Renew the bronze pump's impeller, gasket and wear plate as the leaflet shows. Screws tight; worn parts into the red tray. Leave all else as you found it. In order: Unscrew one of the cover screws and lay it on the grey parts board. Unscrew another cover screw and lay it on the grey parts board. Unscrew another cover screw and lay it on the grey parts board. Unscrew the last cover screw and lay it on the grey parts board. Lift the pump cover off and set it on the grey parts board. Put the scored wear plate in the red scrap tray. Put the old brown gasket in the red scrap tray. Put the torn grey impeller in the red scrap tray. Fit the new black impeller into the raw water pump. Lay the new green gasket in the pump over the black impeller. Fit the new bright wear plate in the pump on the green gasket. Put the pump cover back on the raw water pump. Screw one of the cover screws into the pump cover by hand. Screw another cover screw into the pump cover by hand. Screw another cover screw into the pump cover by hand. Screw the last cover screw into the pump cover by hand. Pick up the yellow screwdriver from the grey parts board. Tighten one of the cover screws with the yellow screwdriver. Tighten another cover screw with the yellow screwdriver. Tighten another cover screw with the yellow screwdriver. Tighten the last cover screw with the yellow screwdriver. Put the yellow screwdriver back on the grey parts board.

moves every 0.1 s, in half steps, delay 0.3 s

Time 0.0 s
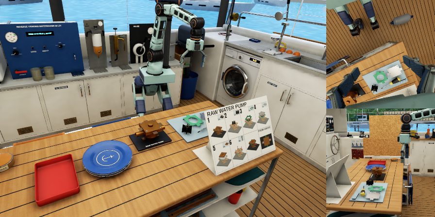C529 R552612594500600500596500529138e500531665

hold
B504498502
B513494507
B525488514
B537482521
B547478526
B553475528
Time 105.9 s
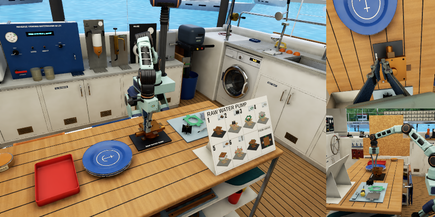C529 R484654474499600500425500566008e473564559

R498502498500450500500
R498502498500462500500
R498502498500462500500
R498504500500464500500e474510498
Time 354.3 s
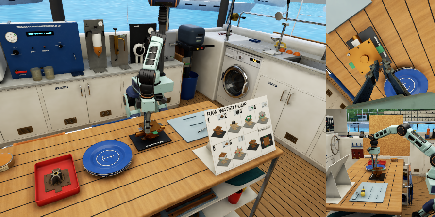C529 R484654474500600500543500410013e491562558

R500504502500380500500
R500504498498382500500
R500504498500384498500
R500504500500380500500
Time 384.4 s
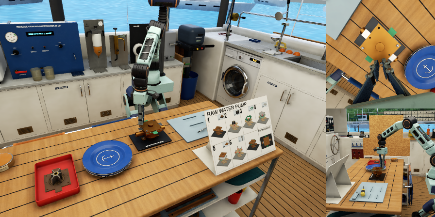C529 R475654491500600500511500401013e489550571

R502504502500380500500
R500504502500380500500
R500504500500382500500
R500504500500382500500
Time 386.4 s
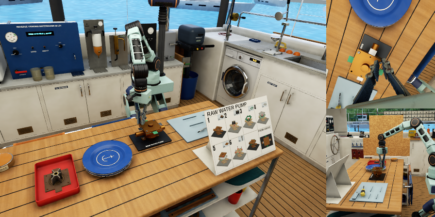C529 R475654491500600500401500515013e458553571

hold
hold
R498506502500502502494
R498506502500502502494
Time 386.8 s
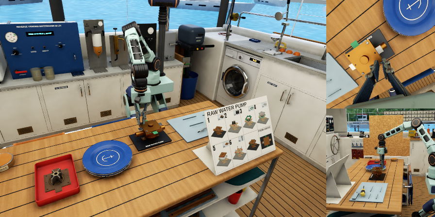C529 R475655491501600500401501483013e455554571

R498506502500502500494
hold
hold
hold
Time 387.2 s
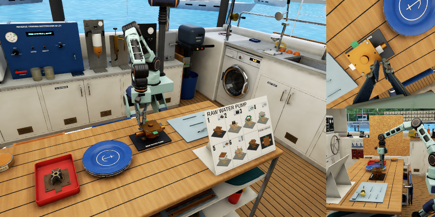C529 R475655491501600500401501483013e456554572

R500504500502502500491
hold
R500504502500510500500
R500504502500550500500
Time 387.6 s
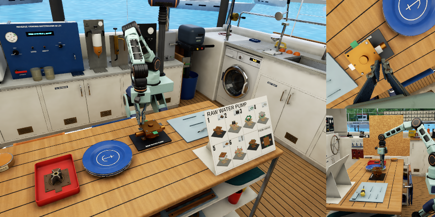C529 R475655491500600500401500484008e456554571

R502504502502594500500
R502504502502616500500
R500506502502620500500
R500506502502622498500
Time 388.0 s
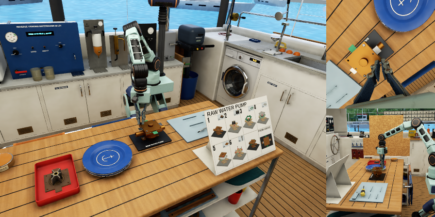C529 R475655491500600500402500519008e458553572

R500506502502622498500e524494500
R500506502502624500500
R500506502502622500500
R500506502502622500500
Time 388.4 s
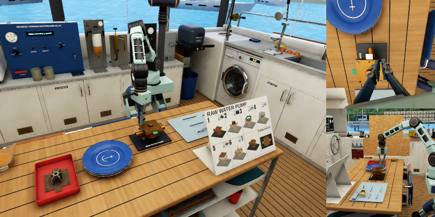C529 R475655491501600500452500588008e465551572

R500506504502622500500
R500506504502622500500
R500506504502622500500
R500506504502622500500
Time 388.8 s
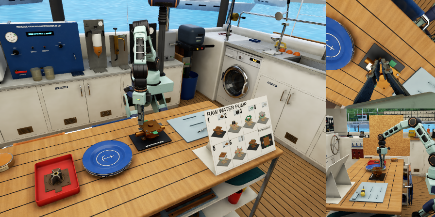C529 R475655491501600500538500593008e471550572

R500508504502622500500
R500508506502624500500
R502508506502622500500
R502508506502624500500
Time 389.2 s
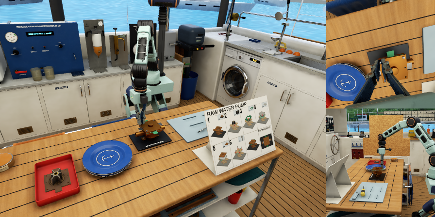C529 R475654491501600500596499529008e477549571

R502508506502624498500
R502508506504622498500
R502508504504622498500
R502508504502622498500e524504494
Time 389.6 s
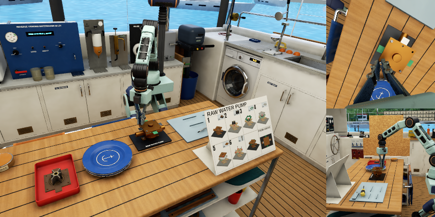C529 R474654491500600499583499444008e484549571

R504508504502622500500e524504496
R504510504502620500500
R504510504502624500500
R504510504502624500500
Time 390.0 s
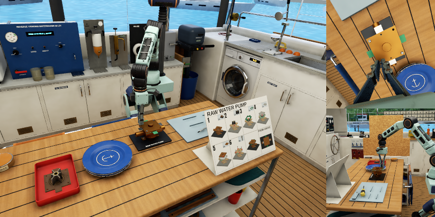C529 R474654491500600500509500400008e489550570

R504510504502624500500
R504510504502620500500
R504510504502622500500
R504510502502622500500
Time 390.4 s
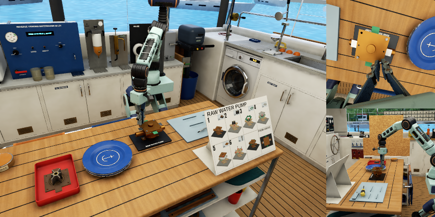C529 R474654491500600500428500431008e495551570

R502510502502614500500
R502510502502572500500
R502510502500530500500
hold
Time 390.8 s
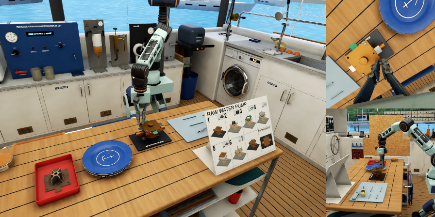C529 R474654491500600500400500510008e502554569

hold
R502510502502502498510
R502510502502500498505
hold
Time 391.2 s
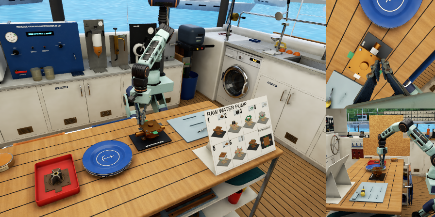C529 R474654491500600500402500522008e503554569

R502510502500502500500
R502510502500494500500
R502510502500452500500
R502508502500408500500
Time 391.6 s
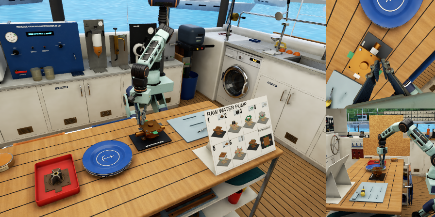C529 R474654491500600500402500522012e503554569

R500508502502386500500
R498508502500380500500
R500506500498380500500
R502506500498382500500
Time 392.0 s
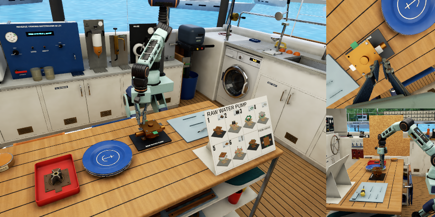C529 R475654491500600500406501466013e499553569

R502506500500380500500
R500506500500380500500
R500506500500380500500
R502506500500382500500
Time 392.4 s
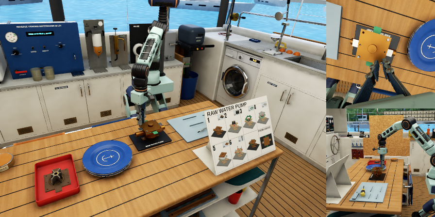C529 R475654491500600500467500405013e492551570

R500506500500382500500
R502506502500382500500
R502506502500382500500
R500506502502380500500
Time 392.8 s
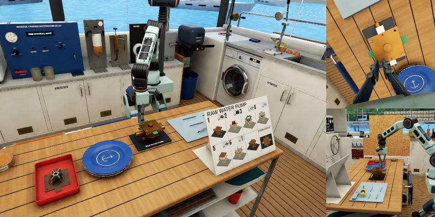C529 R474654491500600500553500415013e486549571

R500506502502380500500
R500506500500380500500
R500506500500382500500
R498506500500382500500e466502500
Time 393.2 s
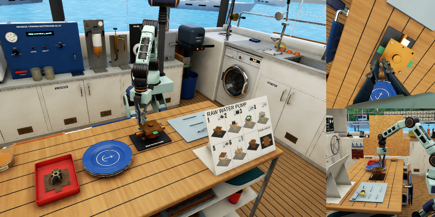C529 R475654491500600500599500488013e481549571

R498506502500382500500
R498504502498382500500
R500504500498382500500
R500504500500382502500
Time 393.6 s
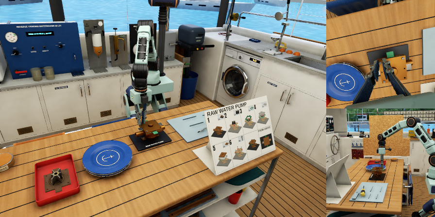C529 R475654491501600500572499570013e474549571

R500504500500382502500
R500504500500380500500
R498504500500380500500
R500504500500382500500
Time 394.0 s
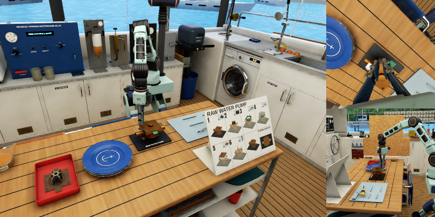C529 R475654491500600500492500600013e468550572

R502506500500380500500
R500508500500382500500e462516498
R498510502500382500500
R498512500500390500500e460520497
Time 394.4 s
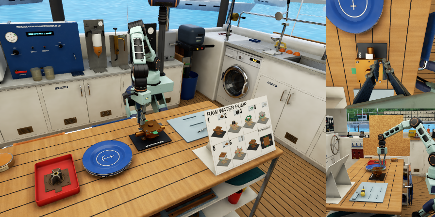C529 R475654491500600500417500556013e462552572

R498512500500430500500e470516496
hold
hold
hold
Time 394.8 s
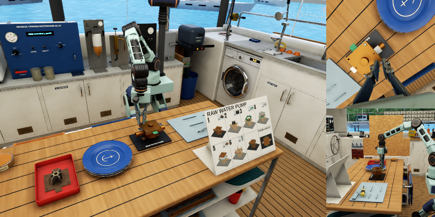C529 R475655491501600500401501486013e454555571

R498512502500500502493
R498512502500500502493
R496512502502502500493
R496512502502502500500
hold
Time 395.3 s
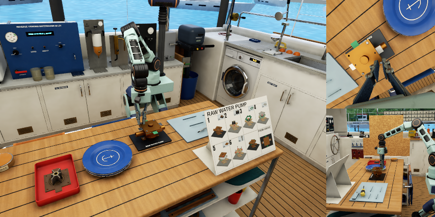C529 R475655491500600499401500483013e454555571

R500510502500502502491
hold
hold
R500510502502528500500
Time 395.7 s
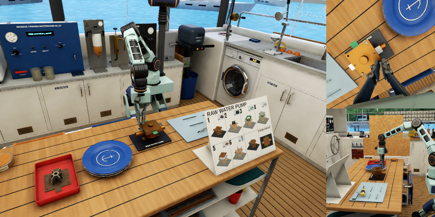C529 R475655491500600500401500484008e454555571

R500510502502574500500
R500510502500608500500
R500512502500620498500
R500512502502622498500
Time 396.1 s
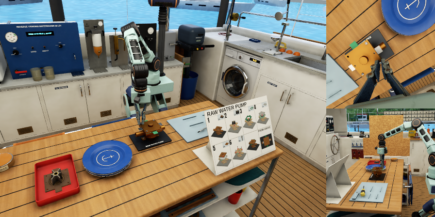C529 R475655491500600500400500498008e456554571

R500512502502622498500
R500512502502624500500
R500512502502620500500
R500512502504622500500
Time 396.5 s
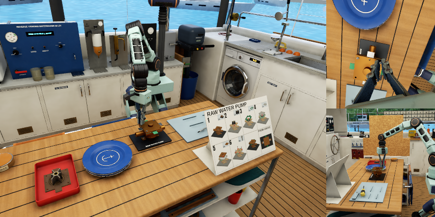C529 R475655491500600500434501575008e463551572

R500512504502622500500
R500512504502620500500
R500512504502622500500
R500512504502622500500
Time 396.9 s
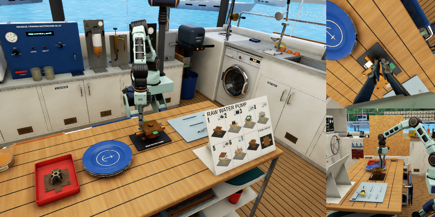C529 R475655491500600500517500599008e470550572

R500512504502624500500
R502512504502622498500
R502512504502622498500e522502495
R502512504504622500500
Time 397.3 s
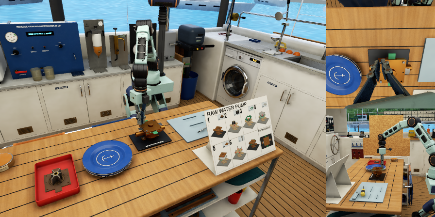C529 R475654491500600499587500549008e476549572

R502512504504622500500
R502512504502622498500
R502512504502624498500
R502512504502624498500
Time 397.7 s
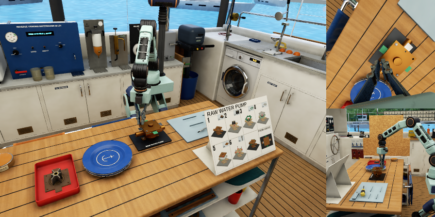C529 R474654491500600500593500464008e481549571

R502514504502620500500
R502514504502622500500
R502514504502622500500
R502514504502622500500
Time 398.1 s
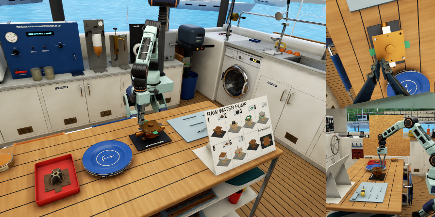C529 R474654491500600499530499405008e488550571

R502514504502622500500
R502514504502624500500
R502514504502622500500
R502514504502622500500
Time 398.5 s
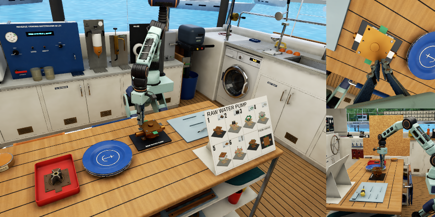C529 R474654491500600499445500416008e494551570

R502514504502622500500
R502514504502594500500
R502514504502548500500
R502514504502514500500
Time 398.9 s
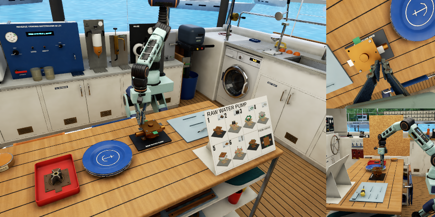C529 R474654491500600499400500490008e501553569

hold
hold
R502514504502502500510
R502514504502502500505
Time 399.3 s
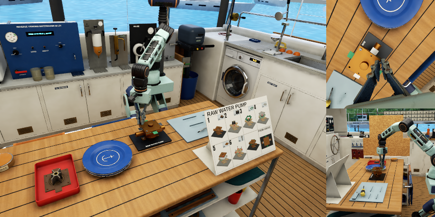C529 R474654491500600499402500521008e503554569

hold
hold
R502514502502476500500e486498499
R502512502502428500500e474492502
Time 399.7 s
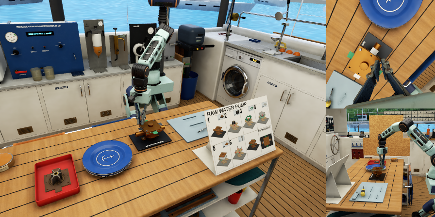C529 R474654491500600499402500522012e503554569

R502510502500394500500
R500508504500384500500
R498506502500380500500
R498506500500378500500
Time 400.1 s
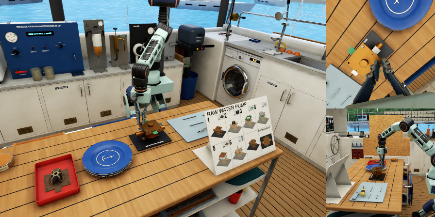C529 R475654491500600500401500487013e499552569

R500506500500380500500
R502506500500382500500
R502506500500382500500
R502506500500380500500
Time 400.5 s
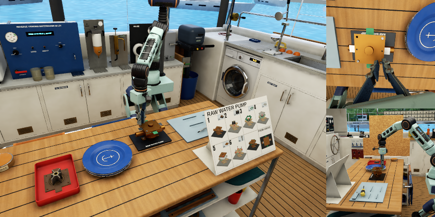C529 R475654491500600500448500415013e492550570

R502506500500382498500
R502506502500382498500
R500506502500382500500
R500506498500380500500
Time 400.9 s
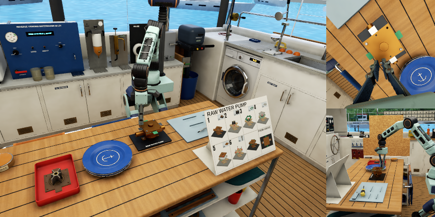C529 R474654491500600500533500406013e486549571

R500506496500380500500
R500506500500382500500
R500504500498380500500
R500504498498380500500
